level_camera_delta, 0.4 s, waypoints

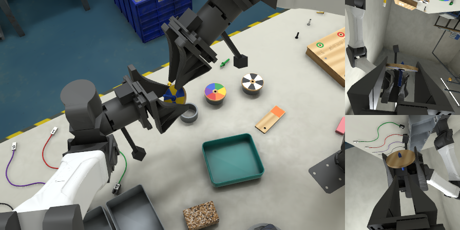R -24 477 381, -72 52 -47, 50 -10 -86, 21. L -29 526 370, 86 2 51, -51 11 86, 59. Camera 710, -6 84 53, 100 7 0

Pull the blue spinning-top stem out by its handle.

R475528489500500501501 L500500500500500500496
